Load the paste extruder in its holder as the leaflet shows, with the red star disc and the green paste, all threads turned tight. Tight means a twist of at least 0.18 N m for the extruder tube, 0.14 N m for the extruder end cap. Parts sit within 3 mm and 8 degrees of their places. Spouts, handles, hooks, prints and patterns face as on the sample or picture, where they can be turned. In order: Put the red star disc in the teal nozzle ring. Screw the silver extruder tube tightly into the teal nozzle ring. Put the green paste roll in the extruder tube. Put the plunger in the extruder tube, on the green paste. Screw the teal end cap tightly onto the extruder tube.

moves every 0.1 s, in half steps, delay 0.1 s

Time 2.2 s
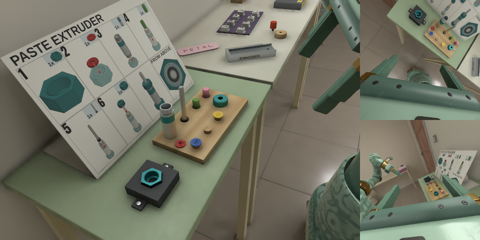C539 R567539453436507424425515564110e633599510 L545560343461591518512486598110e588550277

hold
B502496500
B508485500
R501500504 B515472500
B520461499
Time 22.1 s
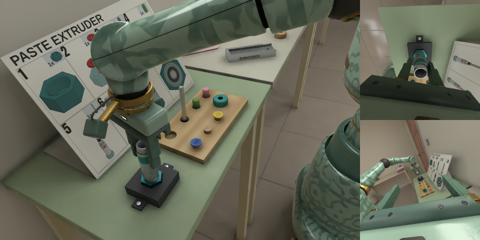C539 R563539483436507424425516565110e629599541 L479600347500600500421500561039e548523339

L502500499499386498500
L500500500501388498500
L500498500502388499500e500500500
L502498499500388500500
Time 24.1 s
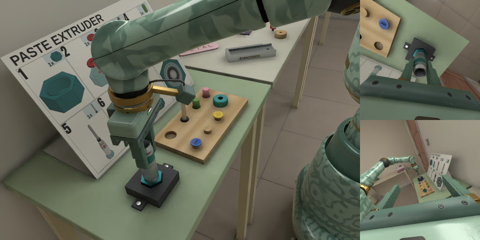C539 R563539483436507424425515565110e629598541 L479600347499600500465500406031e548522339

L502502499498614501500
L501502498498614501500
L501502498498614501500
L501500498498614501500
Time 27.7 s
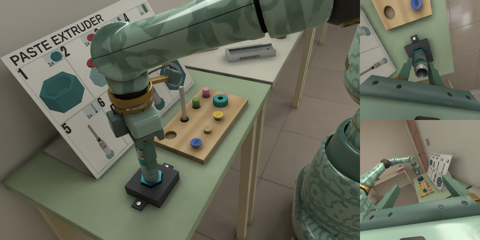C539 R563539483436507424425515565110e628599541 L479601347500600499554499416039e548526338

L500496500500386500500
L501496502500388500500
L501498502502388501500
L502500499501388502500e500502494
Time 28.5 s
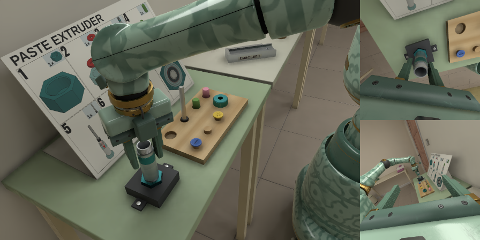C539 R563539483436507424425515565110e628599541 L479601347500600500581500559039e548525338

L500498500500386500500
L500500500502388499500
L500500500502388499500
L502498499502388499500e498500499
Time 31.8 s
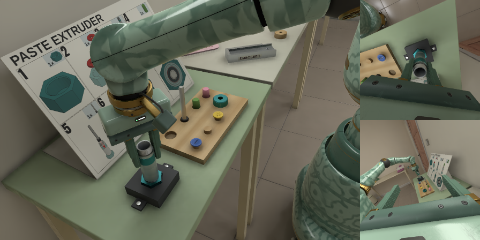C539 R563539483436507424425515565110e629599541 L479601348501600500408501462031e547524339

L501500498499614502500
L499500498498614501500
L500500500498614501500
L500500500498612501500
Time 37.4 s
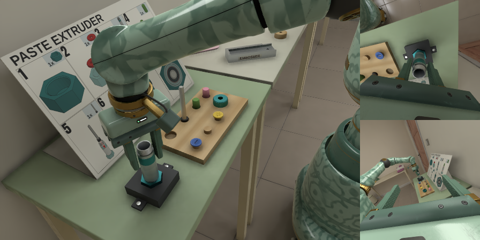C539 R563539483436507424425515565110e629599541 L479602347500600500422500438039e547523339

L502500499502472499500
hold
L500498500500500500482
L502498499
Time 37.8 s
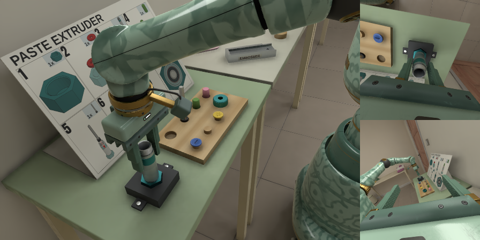C539 R563539483436507424425516565110e629599541 L479602347500600501445500417039e548524339

hold
hold
L500498500500504500500
L500498500498538501500
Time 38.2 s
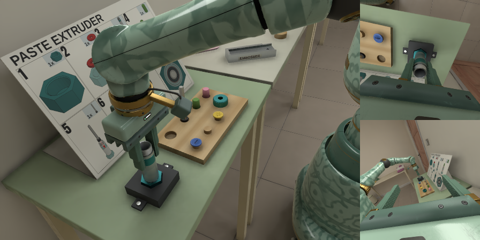C539 R563539483436507424425515565110e629599541 L479602347500600500445500417031e548524339

L502498499498580501500
L501498498498602501500
L501498498498606501500
L501498498498604501500
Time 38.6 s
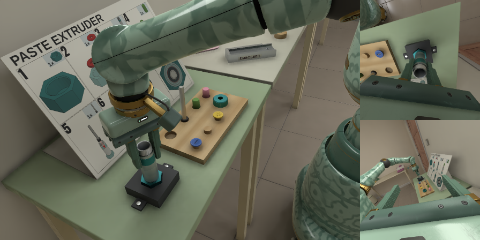C539 R563539483436507424425516565110e629599541 L479602348500600501413500451031e548524339

L501498498498606501500
L501498498498606501500e502506493
L501498498498606501500
L501500498499606502500
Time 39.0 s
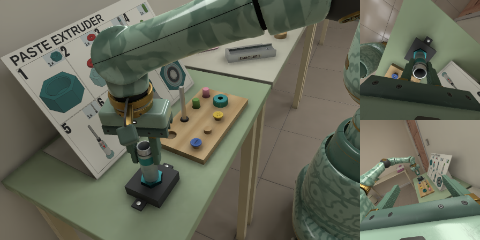C539 R563539483436507424425516565110e629598541 L479602348500600501403500526031e548524339

L501500498499604502500
L501498498496604501500
L499498498496606501500
L501498498498606501500
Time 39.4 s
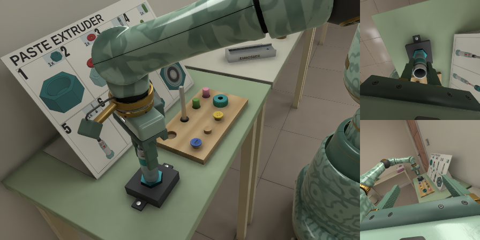C539 R563539483436507424425516565110e629598541 L479602348500600501448499586031e548525338

L501498498499606502500e500504494
L501498498499606502500
L499498498498606501500
L499500498498606501500
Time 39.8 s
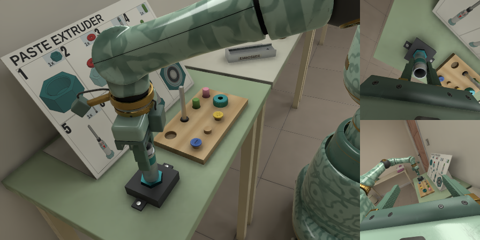C539 R563539483436507424425516565110e629599541 L479602348500600501523499597031e548525338

L499500498497606503500
Re502500499 L501498498499606502500e502504493
L501498498499600502500
L499498498499568502500
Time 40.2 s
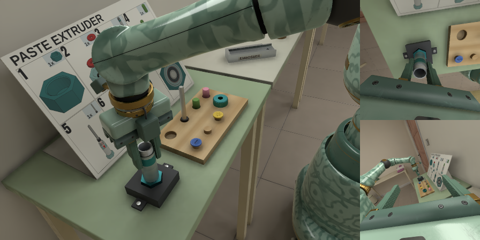C539 R563539483436507424425515565110e629599541 L479602348500600500584500554031e548526338

L500498500500532500500
L500498500500510500500
hold
L500498500500504500521
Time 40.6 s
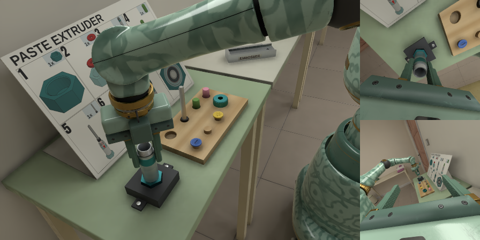C539 R563539483436507424425516565110e629599541 L479602347500600500596500528032e548526338

hold
hold
hold
hold
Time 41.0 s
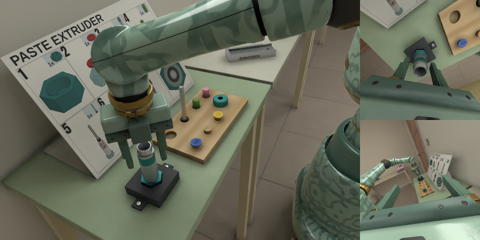C539 R563539483436507424425515565110e629599541 L479602347500600500597500526053e548526338

hold
L502468499
L503436503501496502500
L513418517505484505500
L526418534511472509500
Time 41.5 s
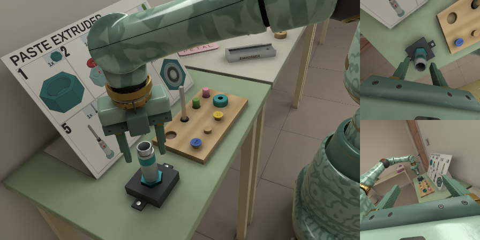C539 R563539483436507424425515565110e629599541 L479596348499600500596500527053e549522337

L543438557511466511500e552476448
L558464575511464511481
L563492584514464513500
L562512589514464513500
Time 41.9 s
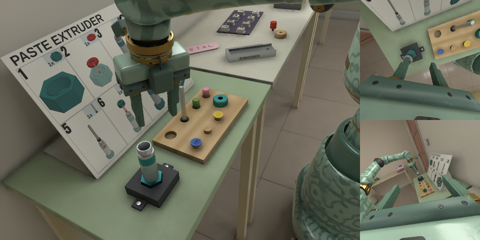C539 R563539483436507424425515565110e629599541 L487583359491599507588505548051e559517328

L559526587513464511500
L556532588513464511500e508520485
L551540588514464513500
L545546589514466513500
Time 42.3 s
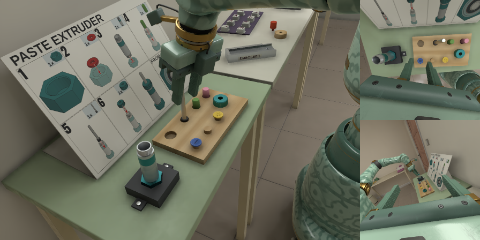C539 R563539483436507424425515565110e629599541 L499587377479597511571507570034e564520322

L537552589514466513500
L527554590516464512500
L509552585516464512500e445510557
L490550577514466513500e441508566
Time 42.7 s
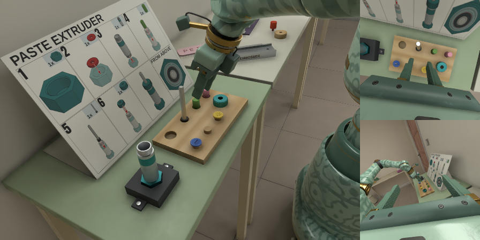C539 R563539483436507424425515565110e629598541 L507597395466593513550506586034e557520328

L477538560513468511500e450500568
L472524541511472509500e464492558
L481512520508484506500
L491504507503494503500
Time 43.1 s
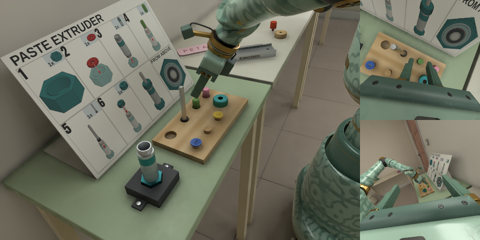C539 R563539483436507424425516565110e629599541 L504605408456589512528501596034e547520341

hold
hold
L500516500500500500496e496498507
L498532499e490500517
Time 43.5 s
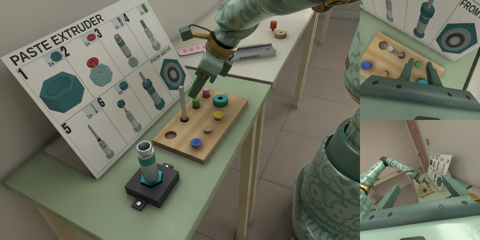C539 R563539483436507424425515565110e629598541 L503606409455588512526500597034e546520343

L498534499e490506515
L500522500e492508510
L502510499
hold
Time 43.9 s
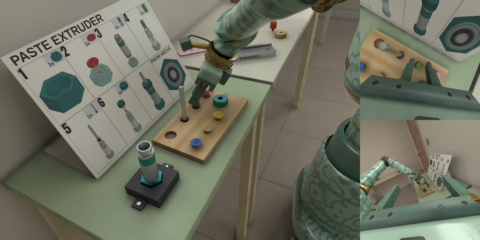C539 R563539483436507424425516565110e629599541 L502612409455588512525500597030e545521346

hold
L502500499500500500488
hold
hold
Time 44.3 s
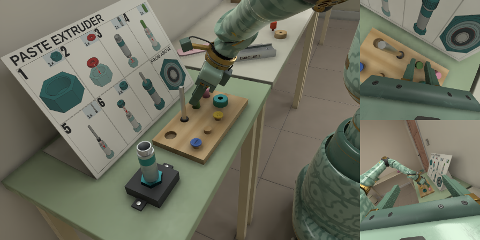C539 R563539483436507424425515565110e629598541 L502612409455588512526500597018e544521346

hold
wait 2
L500472500
L502446493
L512432468500492500500
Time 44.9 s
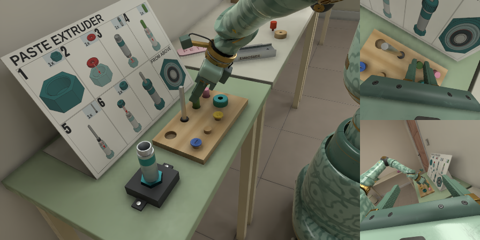C539 R563539483436507424425516565110e629598541 L502609409455588512526500597018e545520345

L520434438500484500500
L508438417500480500500
L490442405500480500500
L477448401500480500500
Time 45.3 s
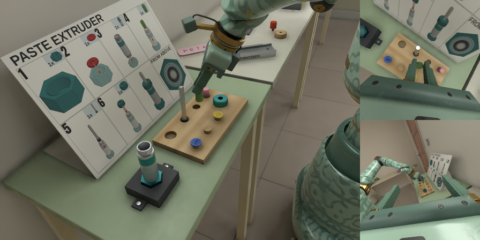C539 R563539483436507424425515564110e629598541 L504595395453588507515500599018e555515334

L470452400500480500500
L464456400500480500500
L458460400498478501500
L449466400498478499500
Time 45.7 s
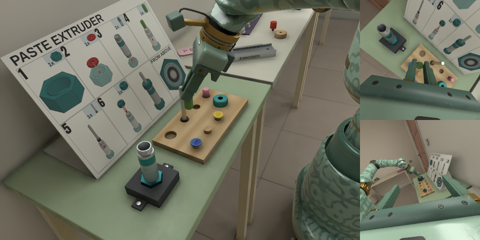C539 R563539483436507424425515565110e629598541 L497585375453588501501499600018e567517321

L446472401498478499500e515512486
L443482406498480501500e503510495
L442492417498480501500e493502504
L449502437498480501500
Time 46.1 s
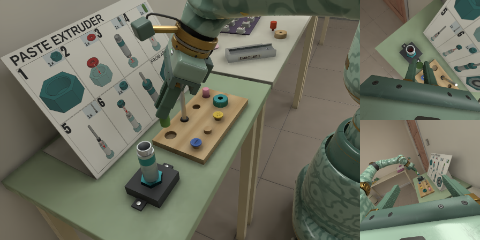C539 R563539483436507424425515565110e629599541 L486581355454589494486499599018e570520317

L459506457499482502500
L477504477
hold
hold
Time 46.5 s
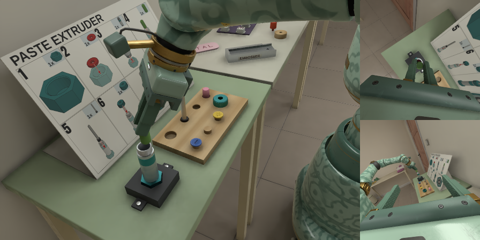C539 R563539483436507424425516565110e629598541 L479582348454588489477500597018e567519320

hold
L495506497
L493514496
L495516497
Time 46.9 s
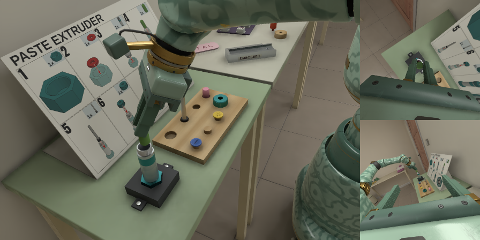C539 R563539483436507424425515565110e629598541 L478583347454588489477500597018e567519320

L498514501
L500518500
L502524499
L502524499
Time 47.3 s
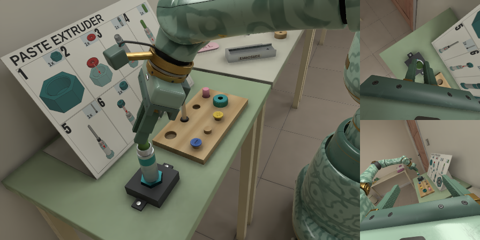C539 R563539483436507424425515565110e629598541 L478587347454588489477500597018e565520320

L500520500
L500510500
hold
hold
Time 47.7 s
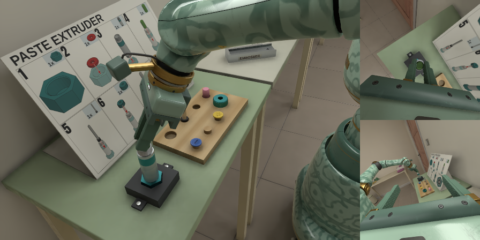C539 R563539483436507424425515565110e629598541 L478590347454588489477500597018e565521321

hold
L500500500500500500512
hold
hold
L502498499
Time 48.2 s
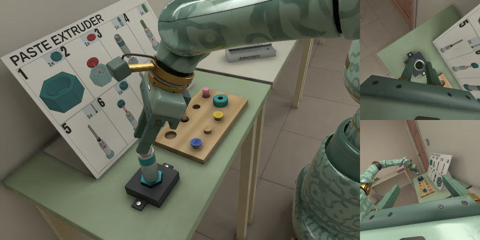C539 R563539483436507424425515565110e629598541 L478590347454588489477500597030e565521321

hold
hold
hold
L507488519500506500500
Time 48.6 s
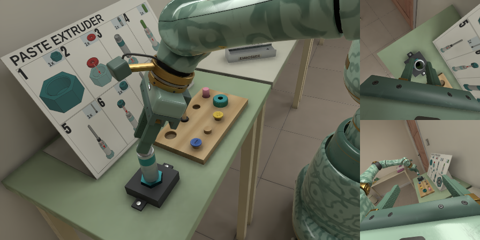C539 R563539483436507424425515565110e629598541 L478590347454588489477500597030e565521321

L514480542500512500500
L523476568500516500500
L530480587500518500500
L532488595500518500500
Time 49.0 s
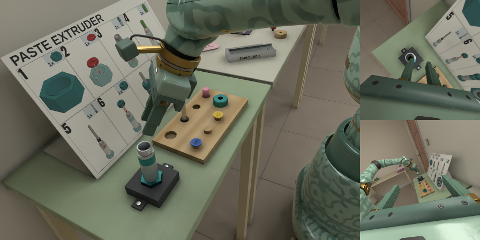C539 R563539483436507424425515565110e629598541 L481587358453588493485500599030e565519321

L533492597500518500500e482482524
L533496597502518499500
L535500596501518498500
L533506590500518500500
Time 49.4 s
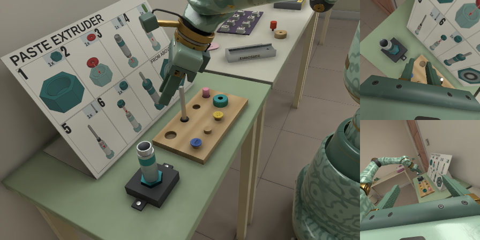C539 R563539483436507424425515565110e629598541 L488585378453588499498500600030e561515326

L529510583500518500500
L523512566502516499500
L515510548502514499500
L511508524500510500500
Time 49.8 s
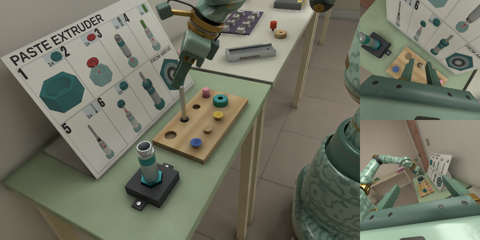C539 R563539483436507424425515565110e629598541 L493588394453588505510500599030e556511334

L505502509
hold
hold
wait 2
L500518500500500500492
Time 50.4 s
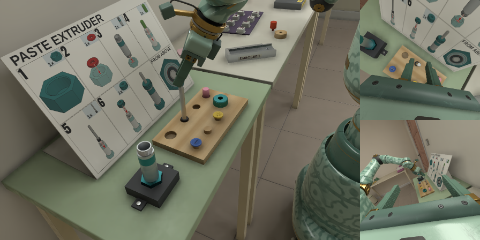C539 R563539483436507424425515565110e629598541 L494589396453588506514500599030e555511336

L500538500
L500548500
L500546500
L500536500
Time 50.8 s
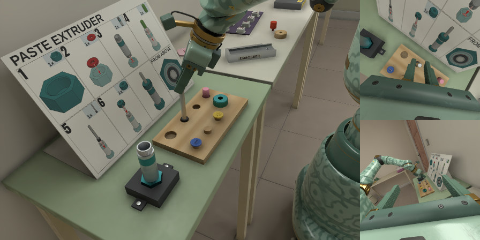C539 R563539483436507424425516565110e629598541 L494595396453588506514500599022e553513337

L502524499
L502510499
hold
hold
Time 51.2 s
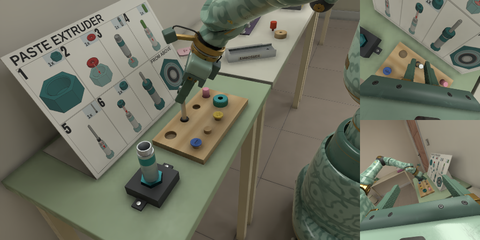C539 R563539483436507424425515565110e629598541 L494601396453588506514500599022e551516338

L500500500500500500485
hold
hold
hold
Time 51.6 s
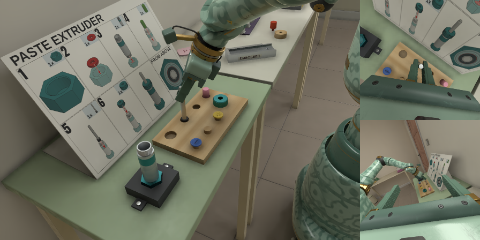C539 R563539483436507424425515565110e629598541 L494601396453588506514500599011e551516338

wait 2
L502472499
L500444494500498500500e520482482
L494430471500492500500
L487432445500486500500
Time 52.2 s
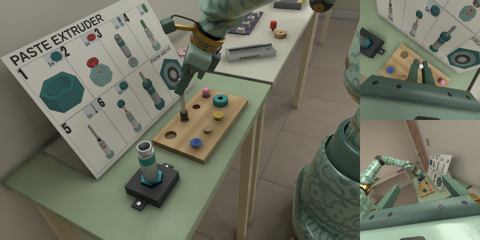C539 R563539483436507424425515565110e629598541 L494594395453588506513500599011e553514336

L482436428500482500500
L482442420500482500500
L479446417500482500500
L478448413500482500500
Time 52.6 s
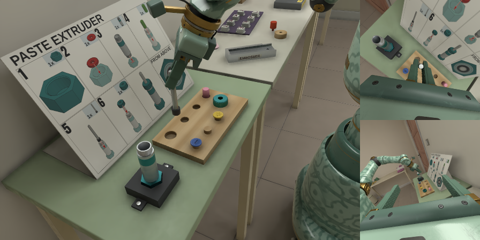C539 R563539483436507424425515565110e629598541 L490581380453588501501500600011e561512328

L477452409500482500500
L479456408500482500500
L479466410498482501500e521510480
L479476417498480501500e514514484
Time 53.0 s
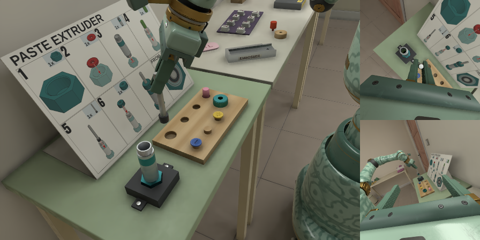C539 R563539483436507424425515565110e629598541 L485571362453588495488499599011e568513321

L483490430498482501500
L488500447498486501500
L494502471498490501500
hold
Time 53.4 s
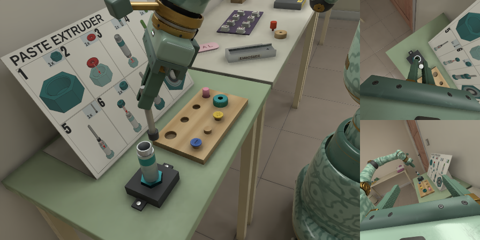C539 R563539483436507424425515565110e629598541 L482570348454588489477500597011e570516319

hold
hold
L485504498
L472510497
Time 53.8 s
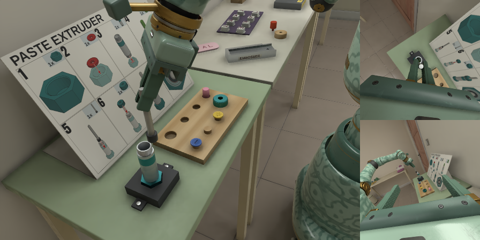C539 R563539483436507424425515565110e629598541 L482570348454588489476500597011e570515319

L479512498
L493508498
L501508498
L502516499
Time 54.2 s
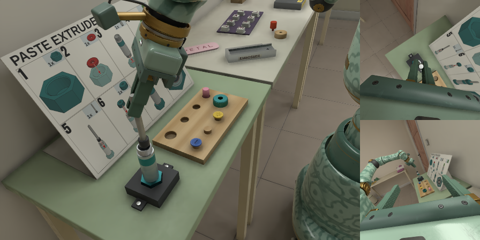C539 R563539483436507424425515565110e629598541 L478572347454588489476500597011e567515321

L500536500
L500552500
L502558499
L502552501
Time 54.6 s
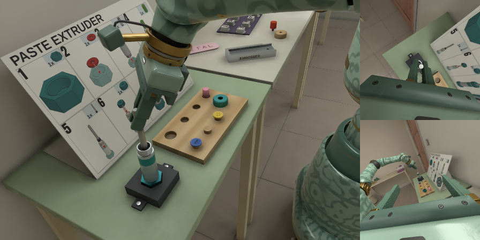C539 R563539483436507424425516565110e629598541 L478581347454588488476500597011e566517321

L502538501
L502522499
L502508499
hold
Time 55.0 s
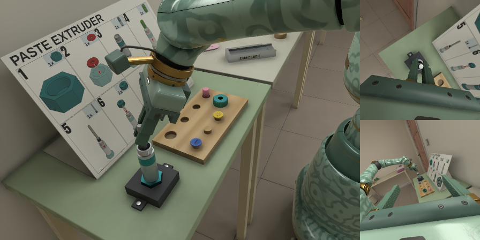C539 R563539483436507424425515565110e629598541 L478588347454588489476500597011e565520321

hold
L500498500500500500521
hold
hold
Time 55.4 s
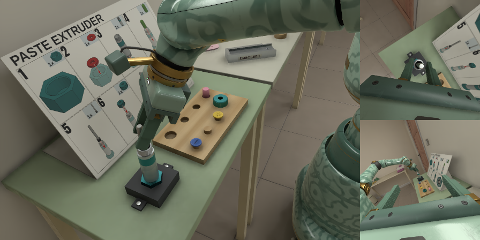C539 R563539483436507424425515565110e629598541 L478588347454588489476500597032e565520321

hold
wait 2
L521494509505488496524
L543490521510476491500
L561492541511470489500
